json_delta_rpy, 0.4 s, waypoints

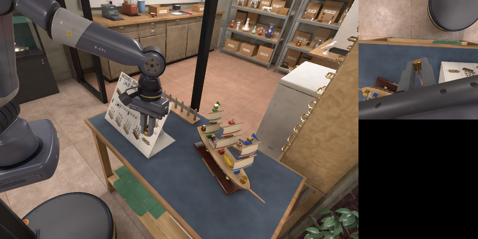R 480 -198 1090, -12 -8 -99, -63 77 1, 15. Base. Camera 348 -642 1506, 38 69 -62, 90 -43 8

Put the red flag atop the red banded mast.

{"arm": {"position": {"x": 0.3, "y": 0.5, "z": -0.1}, "grip": 0.00}, "base": {"forward": 48.8, "left": -91.5, "turn_left": 7.8}}
